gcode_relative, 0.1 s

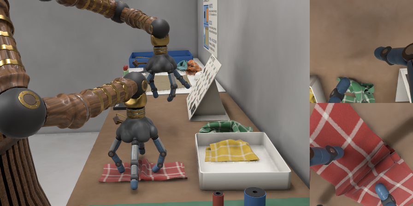R 465 -150 18, -1 0 -100, 100 -1 -1, 88, tips 0 -55 178, 129 0 170, 0 52 177, -129 0 170. L 539 247 164, 1 0 -100, -65 76 -1, 70, tips 0 45 179, 146 0 158, 0 -45 179, -146 0 157. Base. Camera 589 -1220 522, -6 97 -26, 100 5 -4

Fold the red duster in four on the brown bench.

T1 G91 G1 X0.0 Y0.0 Z0.0 A0.0 B0.0 C0.0 S104.9
T1 M100 (thumb) 0.0 -9.3 0.8
T1 M100 (index) 2.9 0.0 -2.3
T1 M100 (middle) 0.0 9.8 1.2
T1 M100 (ring) -3.1 0.0 -2.2
T2 G91 G1 X0.0 Y0.0 Z0.0 A0.0 B0.0 C0.0 S70.2
